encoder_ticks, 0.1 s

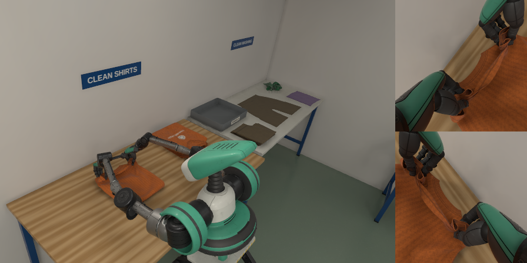R joints 93 10 -71 33 73 -58 -2, 754 -102 850, -6 -1 -100, 92 39 -6, 1, tips 16 36 126, 22 51 126, 5 51 126, -13 47 122, -27 49 109. L joints 89 7 -59 33 58 -62 1, 752 84 853, -6 2 -100, -93 35 7, 1, tips 16 -35 125, 22 -51 126, 2 -51 126, -13 -48 122, -28 -49 109. Torso joints 180. Base. Camera -367 793 1964, 50 -70 -51, -76 -64 11
3101,2166,1236,2423,2879,1391,2025,1,16,36,126,22,51,126,5,51,126,-13,47,122,-27,49,109,3063,2124,1377,2429,2707,1347,2063,1,16,-35,125,22,-51,126,2,-51,126,-13,-48,122,-28,-49,109,180,0,0,2048

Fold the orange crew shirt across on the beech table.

3101,2166,1235,2424,2877,1392,2026,0,20,72,108,19,31,117,5,43,121,-12,47,121,-27,50,109,3064,2123,1376,2427,2706,1349,2063,0,19,-71,109,19,-31,117,4,-40,120,-13,-47,122,-28,-49,109,180,0,0,2048
